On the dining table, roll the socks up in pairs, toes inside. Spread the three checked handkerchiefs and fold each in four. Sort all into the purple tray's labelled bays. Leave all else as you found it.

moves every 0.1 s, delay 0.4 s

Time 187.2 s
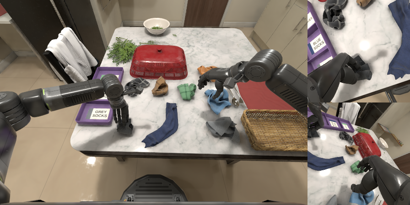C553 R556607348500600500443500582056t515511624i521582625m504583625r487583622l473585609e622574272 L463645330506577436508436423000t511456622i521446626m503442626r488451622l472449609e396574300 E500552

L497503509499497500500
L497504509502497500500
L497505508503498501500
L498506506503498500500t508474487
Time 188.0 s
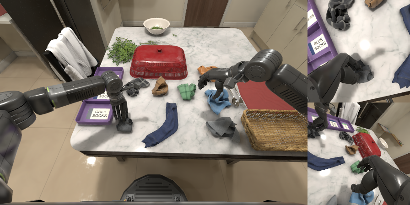C553 R556607348500600500443500582056t515511624i521582625m504583625r487583622l473585609e622574272 L462647337511576436513435425000t511456622i521446626m503442626r488451622l472449609e399576301 E500552

L499503501508500501500t504511501i500494499m501496499r500492500l500493500
L499502501508500501500t502507501i500496500m500498500r500496500l500496500
L500501500509500502500t502509500i500494500m500495500r500494500l500493500e497497499
L500501500510500502500t501507500
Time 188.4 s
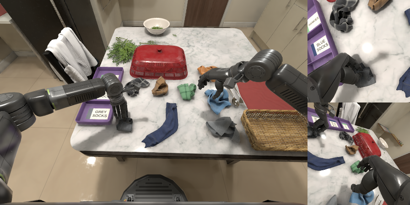C553 R556607348500600500443500582056t515511624i521582625m504583625r487583622l473585609e622574272 L461650339511581442515441421001t512459623i521444626m504442626r488446622l472444609e398576301 E500552

L500500501510500502500t500507500i500496501m500495500r500495500l500495500
L499500501510500502500t500506500i500497501m500496500r500496500l500496500
L499500501511500502500t499505499i500497500m500496500r500496500l500496500
L499500500510500502500t499503500i500498500
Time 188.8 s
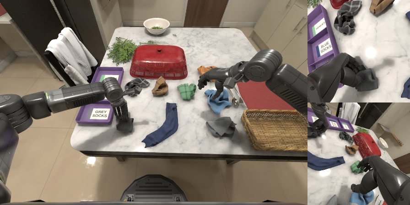C553 R556607348500600500443500582056t515511624i521582625m504583625r487583622l473585609e622574272 L461651340509587452516451414016t516470625i521438625m504439625r488439622l472437609e396576299 E500552

L500499499506500501500
Lt500499500
L499499499501500500500t500498500
L499500499t500497500
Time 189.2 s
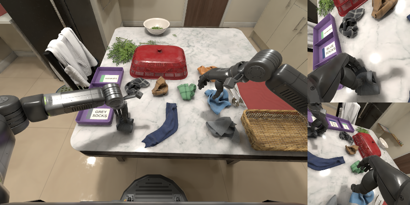C553 R556607348500600500443500582056t515511624i521582625m504583625r487583622l473585609e622574272 L461652342506594466517465408029t516478624i521434626m504434625r488433622l472431609e395576298 E500552

Lt500497500
Lt499497500
Lt499497500
L500498499i500499500m500499500
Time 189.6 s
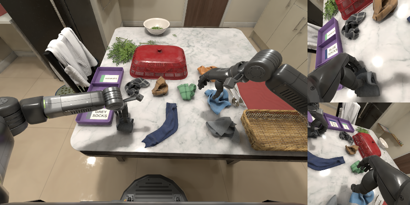C553 R556607348500600500443500582056t515511624i521582625m504583625r487583622l473585609e622574272 L461652342505596471518470406031t515478624i521433626m504433625r488432622l472430609e394577298 E500552

L500490499504500501500
L500483498507500501500r500499500l501499500
L499482497509500501500
L500485496509500502500t500501500i500499500m500499500r500499500l500499500
L501488493510503502500
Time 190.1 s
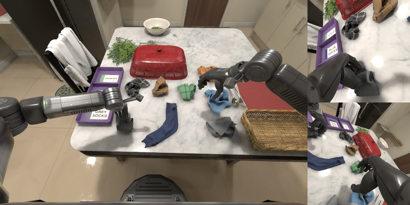C553 R556607348500600500443500582056t515511624i521582625m504583625r487583622l473585609e622574272 L461652342505596471518471406027t515475624i521432626m504432625r488432622l472430609e394577297 E500552

L502491490511506501500t500502500i500499500m500499500r500499500l500499500
L503493486511507501500e492500494
L504494484512507501500t501502500i500499500m500499500r500499500l500499500e493501494
L504496483512507501500r500499500l500499500
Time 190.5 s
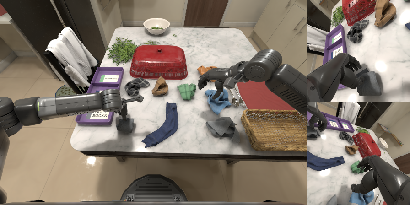C553 R556607348500600500443500582056t515511624i521582625m504583625r487583622l473585609e622574272 L461645341503599484518484403028t514474624i521431626m504431625r488431622l473429609e391575296 E500552

L503498482511507501500t500502500i500498500m500498500r500498500l500498500
L502499484509507501500t500501500
L501500485507507500500t500502500i500498500m500498500r500498500l500498500
L501501487505507500500t500501500
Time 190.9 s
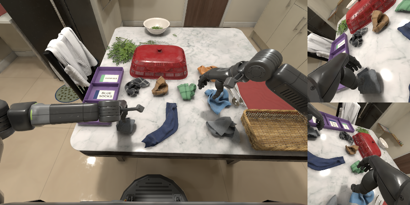C553 R556607348500600500443500582056t515511624i521582625m504583625r487583622l473585609e622574272 L462643337501600498509498400031t515476624i521430626m504430625r488430622l473428609e389575294 E500552

L501502487504506500500t500502500i500498500m500498500r500498500l500498500
L501503487505506500500m500499500r500499500
L500504488505506499500
L500503492
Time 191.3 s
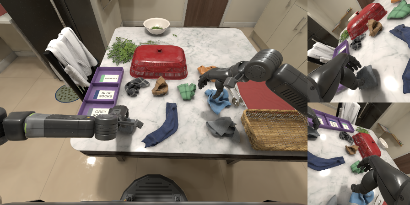C553 R556607348500600500443500582056t515511624i521582625m504583625r487583622l473585609e622574272 L463642332500599512499512401034t515478624i521428626m504428625r488428622l473426609e386578290 E500552

L500500497501502500500
hold
L499499500500500500500
hold
